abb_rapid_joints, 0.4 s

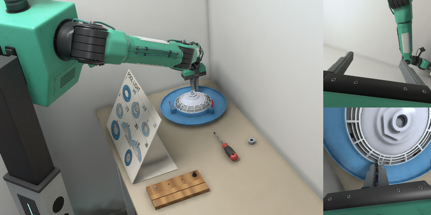R joints 59 23 -83 43 74 -65 -24, 714 -283 47, 0 -1 -100, -73 69 -1, 7. L joints -13 6 -32 129 69 -23 29, 412 -59 407, 57 -78 27, 14 -23 -96, 110. Torso joints 898. Base. Camera -864 -1083 1202, 69 44 -58, 47 -88 -10
T_ROB_R: MoveAbsJ [59.0,23.1,-83.4,43.3,73.6,-65.4,-24.5], vmax, fine, tool0;
T_ROB_R: g_MoveTo 7.2;
T_ROB_L: MoveAbsJ [-13.1,6.2,-31.5,129.2,68.6,-23.0,28.5], vmax, fine, tool0;
T_ROB_L: g_MoveTo 110.0;
Set_torso [897.7];
Set_base [0.0,0.0,0.0];

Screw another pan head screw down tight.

T_ROB_R: MoveAbsJ [58.6,22.8,-82.4,42.9,72.9,-65.6,-15.1], vmax, fine, tool0;
T_ROB_R: g_MoveTo 0.3;
